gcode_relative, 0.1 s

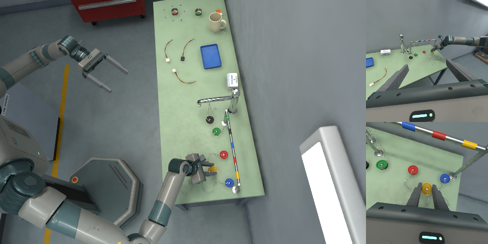R 653 -523 62, 51 -25 -82, -44 -90 0, 34. L 566 21 347, 28 -86 -43, -85 -42 31, 128. Camera 462 -713 1299, 18 36 -92, 76 -65 -10

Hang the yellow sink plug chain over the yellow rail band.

T1 G91 G1 X0.0 Y0.3 Z24.4 A0.0 B0.0 C0.0 S32.1
